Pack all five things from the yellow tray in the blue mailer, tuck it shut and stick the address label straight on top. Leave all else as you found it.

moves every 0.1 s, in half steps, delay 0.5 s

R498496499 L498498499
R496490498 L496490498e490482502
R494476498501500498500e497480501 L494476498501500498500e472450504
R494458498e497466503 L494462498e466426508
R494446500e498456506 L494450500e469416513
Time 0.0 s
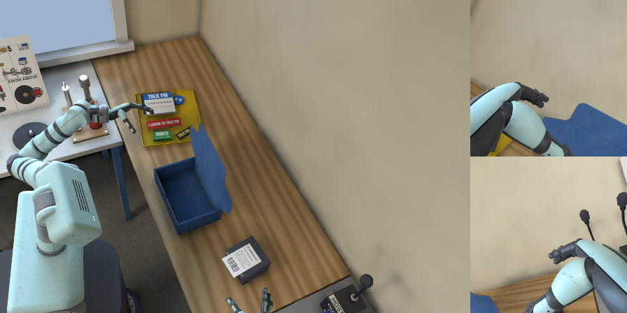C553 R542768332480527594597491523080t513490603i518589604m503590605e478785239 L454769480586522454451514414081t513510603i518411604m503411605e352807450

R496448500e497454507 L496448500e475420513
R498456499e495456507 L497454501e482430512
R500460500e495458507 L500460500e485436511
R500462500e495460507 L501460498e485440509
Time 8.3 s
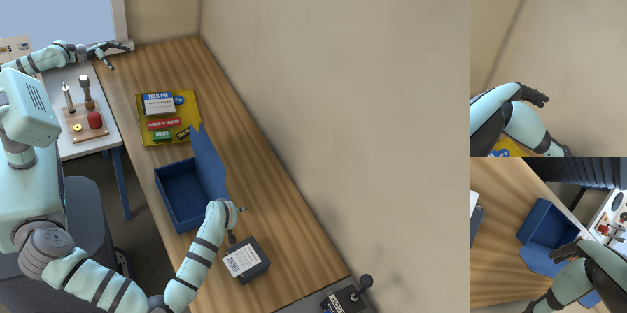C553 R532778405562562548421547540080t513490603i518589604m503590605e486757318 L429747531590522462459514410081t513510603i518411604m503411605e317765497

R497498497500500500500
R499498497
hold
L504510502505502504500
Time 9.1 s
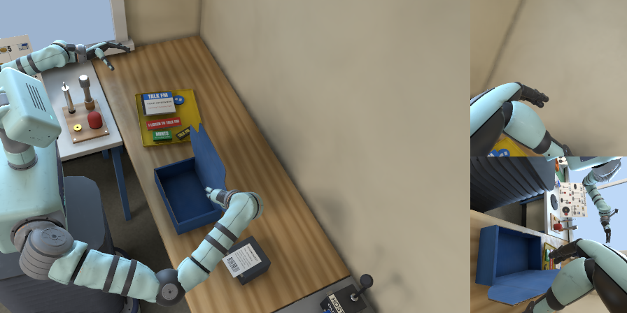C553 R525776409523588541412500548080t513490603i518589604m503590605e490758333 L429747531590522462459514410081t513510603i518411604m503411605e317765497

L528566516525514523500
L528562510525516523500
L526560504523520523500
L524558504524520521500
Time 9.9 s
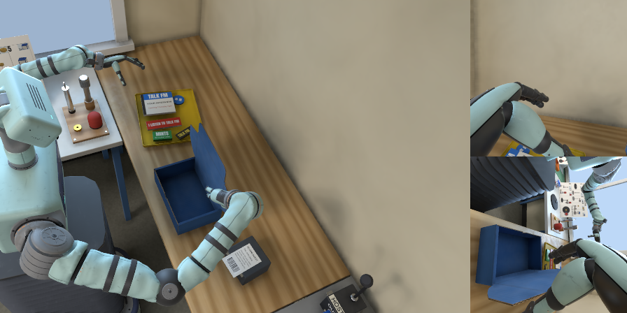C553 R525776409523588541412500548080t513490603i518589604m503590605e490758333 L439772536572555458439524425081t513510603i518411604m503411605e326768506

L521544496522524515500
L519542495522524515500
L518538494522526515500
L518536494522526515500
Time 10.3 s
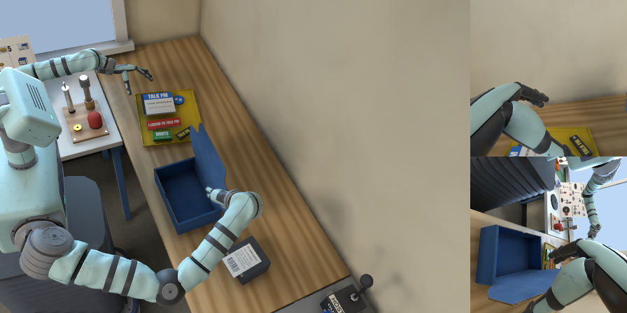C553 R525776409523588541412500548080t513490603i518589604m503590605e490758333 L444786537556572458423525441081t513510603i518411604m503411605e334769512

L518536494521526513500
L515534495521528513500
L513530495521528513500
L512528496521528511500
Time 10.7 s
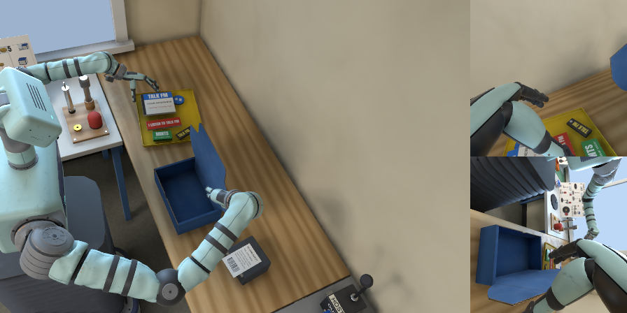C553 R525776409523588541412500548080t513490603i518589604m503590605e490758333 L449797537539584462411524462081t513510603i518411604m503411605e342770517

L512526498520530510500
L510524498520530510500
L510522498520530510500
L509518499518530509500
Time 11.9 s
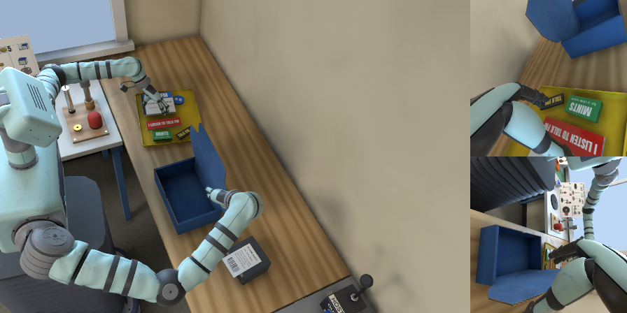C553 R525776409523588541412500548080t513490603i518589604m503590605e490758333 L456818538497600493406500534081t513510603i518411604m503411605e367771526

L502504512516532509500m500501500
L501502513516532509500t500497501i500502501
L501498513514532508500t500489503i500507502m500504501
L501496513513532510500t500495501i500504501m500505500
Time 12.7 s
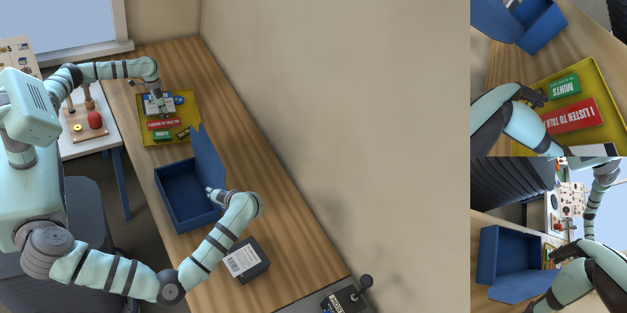C553 R525776409523588541412500548080t513490603i518589604m503590605e490758332 L458822544488597521435476572081t513509604i518412605m503411605e382770527

L499490519511532511500t500499500i500502500m500502500
L499492513510524506500t500495500i500505500m500508500
L498494504t500496499m500509500
Lt500488499i500507500m500505500
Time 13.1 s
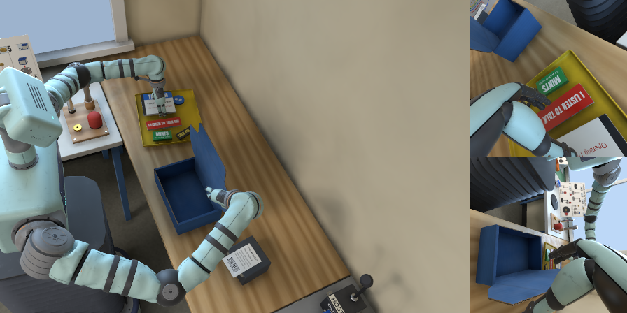C553 R525776409523588541412500548080t513490603i518589604m503590605e490758332 L458822548487593534458464584067t513500605i518421605m503419605e388769527

L499496497500500500500t500501500i500501500
L499496497t500498500i500504500m500504500
Lt500491499i500506499m500505499
Lt501477496i500514498m500509499
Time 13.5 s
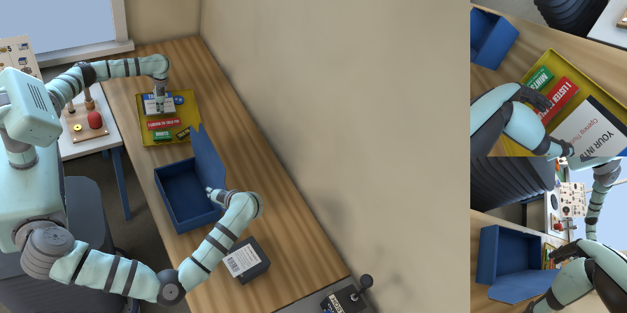C553 R525776409523588541412500548080t513490603i518589604m503590605e490758332 L458821552489590542478456587057t513495605i518426606m503424605e394767527

Lt500499500i500501500m500501500
L497492497t500507501m500500501
Li500493501
hold
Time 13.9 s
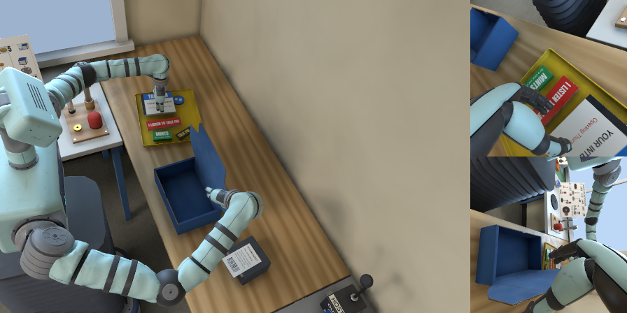C553 R525776409523588541412500548080t513490603i518589604m503590605e490758332 L458821553489590542478456587048t513490605i518431606m504429605e394767527

L497496497t500503500
hold
L498498499i500499500m500499500
L496516509498500499500t500503500i500497500m500497500
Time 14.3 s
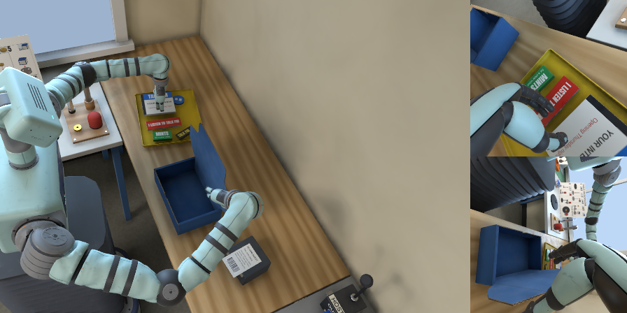C553 R525776409523588541412500548080t513490603i518589604m503590605e490758332 L458820552489590542478456587038t513485605i518435605m504433605e394767527

L492538520496500498500t500502500i500498500m500498500
L492544520494500498500t500506500i500495500m500495500
L494538515494500498500
L497530507494500498500
L497526503496500498500m500498500
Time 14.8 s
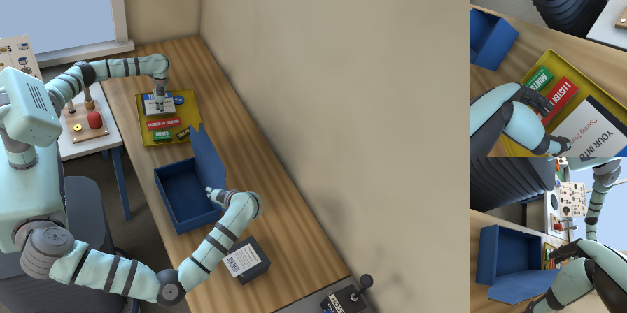C553 R525776409523588541412500548080t513490603i518589604m503590605e490758332 L458821553489590542478456587044t513489605i518432605m504432606e393767527

L497518501500500500500i500499500
L498512499504500502500
L497508501
L496504505
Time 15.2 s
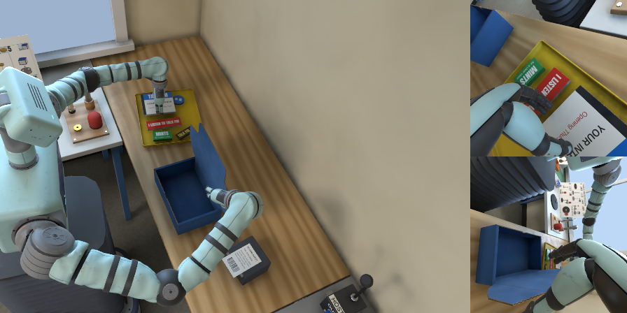C553 R525776409523588541412500548080t513490603i518589604m503590605e490758332 L457831557491592537477461589054t513494605i518428605m503428605e397771525

L496500505508500501500
L497496503516500504500t500499500i500502500m500502500
L497494501517500505500i500501500m500501500
L499496497518500503500t500493500i500504500m500503500
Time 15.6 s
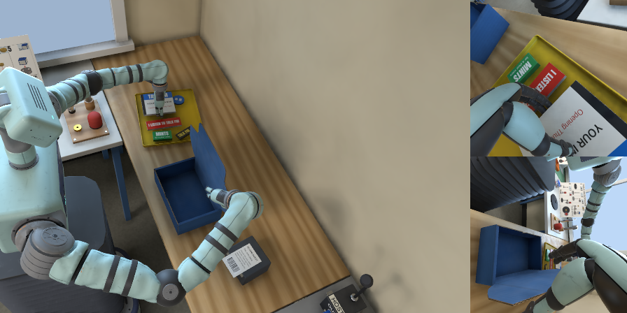C553 R525776409523588541412500548080t513490603i518589604m503590605e490758332 L457836558490592537477461589056t513495605i518426605m503426605e399773524

L500496494518500503500t500497500m500504500
L499496491516500504500t500495500i500504500m500505500
L499494493510500502500t500497500i500505500m500505500
Lt500494500i500505500m500505500
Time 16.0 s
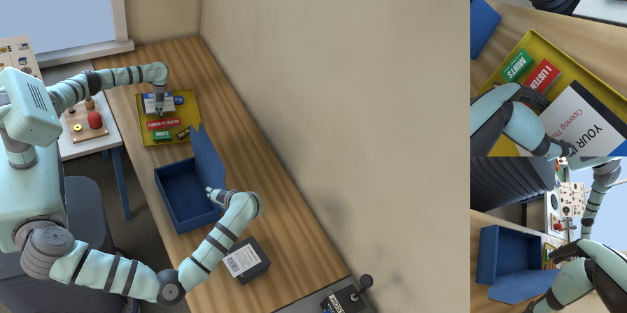C553 R525776409523588541412500548080t513490603i518589604m503590605e490758332 L456836559488589544478454586055t513495605i518427605m503427606e399773524

L499492497t500497500i500505500m500505500
L499490497t500495500i500505500m500506500
L498488499i500505500m500506500
L498488499t500494500i500505500m500506500
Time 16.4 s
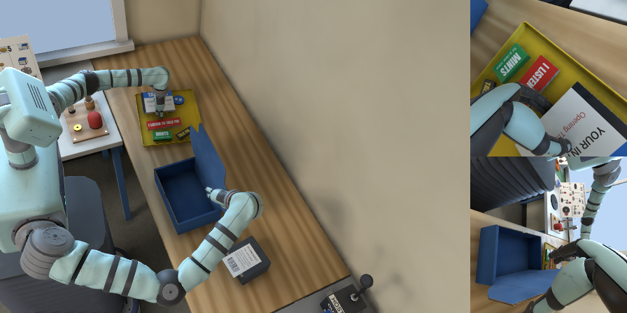C553 R525776409523588541412500548080t513490603i518589604m503590605e490758332 L456836559486582555480443580047t513490605i518431605m503431606e396773524

L499486497i500506500m500506500
L499486497t500493500i500506500m500506500
L499486497i500506500m500506500
L499486497t500494500i500506500m500506500
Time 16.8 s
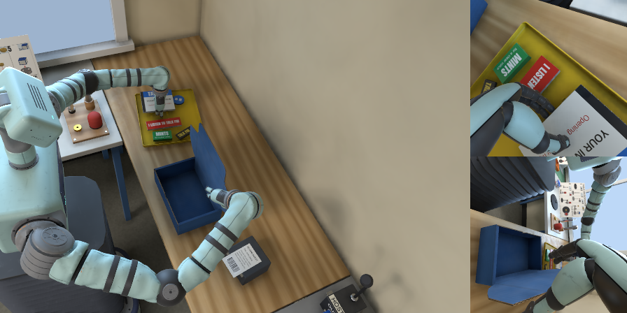C553 R525776409523588541412500548080t513490603i518589604m503590605e490758332 L456835559486582556480443579036t513486605i518436606m504437606e396773524

L497488497t500495500i500506500m500506500
L497490497t500494500i500506500m500506500
Lt499494500i500506500m500506500
Lt499494499i500506499m500506499
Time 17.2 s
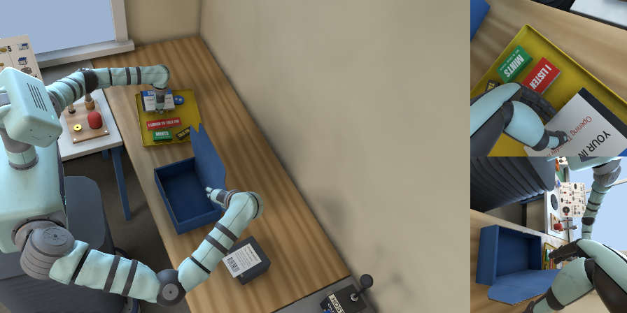C553 R525776409523588541412500548080t513490603i518589604m503590605e490758332 L456833559486582555480443580024t513480605i518443606m504444606e395772525

Lt500494499i500507499m500506499
Lt500494500i500506500m500505500
Lt500496500m500503500
Lt500496500
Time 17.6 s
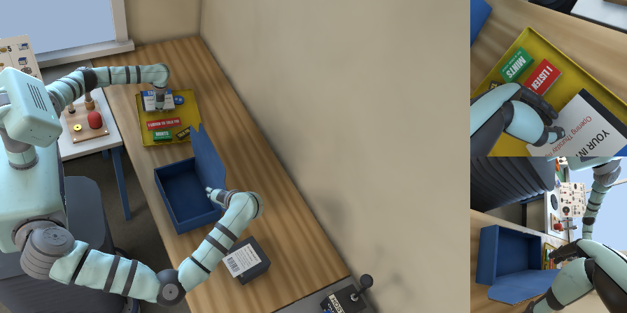C553 R525776409523588541412500548080t513490603i518589604m503590605e490758332 L456831559486582555480443579010t513473605i518450606m504451606e395771525

L498496499t500499499
L498494499498500499500t500504500i500496501m500495501
L498494499496500498500t500514500i501485501m500488500
L498494499496500498500t500521500i500478500m500479500
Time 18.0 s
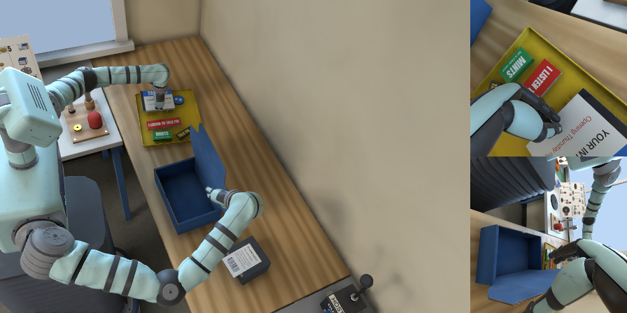C553 R525776409523588541412500548080t513490603i518589604m503590605e490758332 L456831559486582555480443580000t513467605i518457606m504457606e395771525

L498496499496500498500t500519500m500478500
L497496501496500500500i499486499m500485500
L497494501494500500500
L498494499494500498500
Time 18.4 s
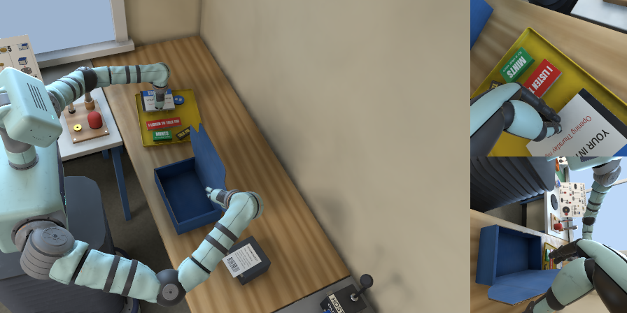C553 R525776409523588541412500548080t513490603i518589604m503590605e490758332 L456831559486583554480444580000t512468605i518456606m504456606e395771525

L498494499496500498500
L497494501496500498500
L497494501496500498500
L498496499496500498500
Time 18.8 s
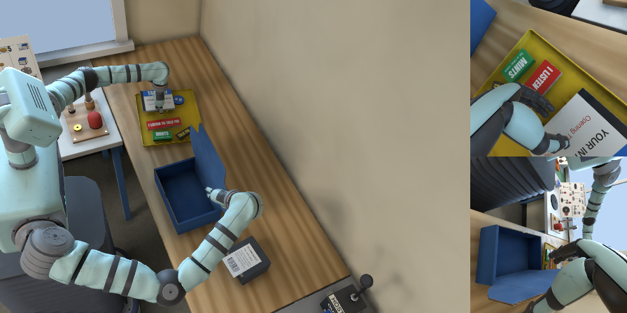C553 R525776409523588541412500548080t513490603i518589604m503590605e490758332 L456831559487585551480447582041t512487605i518434606m503434606e395771525

L498496499494500498500
L498494499494500498500
L498496499496500500500
L498506499
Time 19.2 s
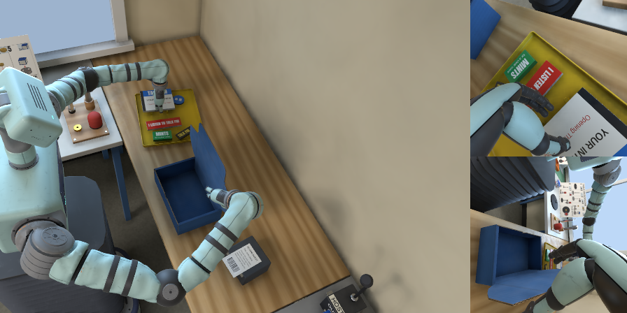C553 R525776409523588541412500548080t513490603i518589604m503590605e490758332 L456830560488587548479450584044t512489605i517432606m503433606e396770525

L499518497500500500500
L499522497503500499500
L497518501504500500500
L497514501
